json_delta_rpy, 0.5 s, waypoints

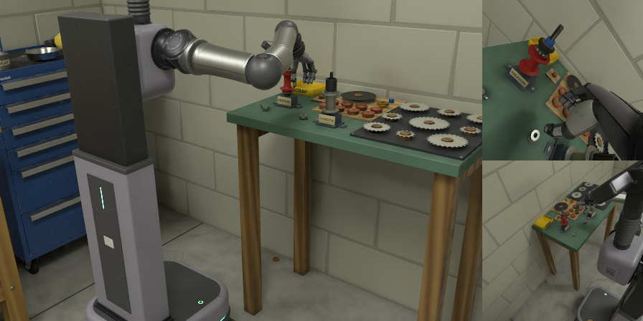R 435 -310 976, 1 4 -100, 100 -5 1, 46, tips 13 10 104, 17 69 105, 3 69 105, -10 69 102. Base. Camera -960 -1235 1390, 70 60 -38, 64 -77 -3

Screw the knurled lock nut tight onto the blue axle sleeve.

{"arm": {"position": {"x": -18.7, "y": -25.3, "z": -76.1}, "rotation": {"roll": -2.4, "pitch": 0.6, "yaw": 2.0}, "thumb": {"thumb_x": 0.1, "thumb_y": 0.1, "thumb_z": 0.0}, "index": {"index_x": 0.1, "index_y": 0.2, "index_z": -0.1}, "middle": {"middle_x": 0.0, "middle_y": 0.3, "middle_z": 0.0}, "ring": {"ring_x": -0.1, "ring_y": -0.2, "ring_z": 0.0}}}
